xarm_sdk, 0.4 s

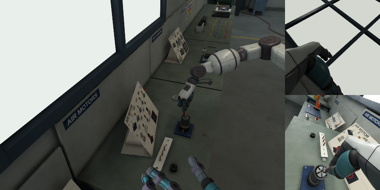R 676 -296 173, 1 8 -100, 47 88 8, 0, tips 22 46 153, 25 65 155, 9 56 79. L 570 455 601, 79 -59 17, -50 -77 -39, 119, tips 21 14 152, 30 -130 154, 6 -130 154. Base. Camera 525 738 1003, 32 -75 -58, -93 -37 -2
right.set_servo_cartesian([676.0, -296.3, 172.9, 175.5, -1.8, 152.0])
right.set_gripper_position(0)
right.move_thumb(21.5, 45.8, 153.4)
right.move_index(24.9, 64.8, 155.1)
right.move_middle(8.7, 55.8, 78.9)
left.set_servo_cartesian([569.9, 454.6, 600.6, -66.0, -64.7, -148.9])
left.set_gripper_position(850)
left.move_thumb(21.4, 13.5, 151.9)
left.move_index(29.9, -129.6, 153.6)
left.move_middle(5.8, -130.1, 154.5)
base.move(0.0, 0.0, 0.0)

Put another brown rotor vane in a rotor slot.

right.set_servo_cartesian([674.0, -295.5, 164.8, 174.8, -1.7, 152.0])
right.move_thumb(23.4, 56.5, 150.4)
right.move_index(26.1, 57.1, 152.9)
right.move_middle(8.8, 55.9, 78.9)
left.set_servo_cartesian([570.0, 454.5, 600.9, -66.0, -64.7, -148.9])
base.move(-0.1, -0.1, 0.0)
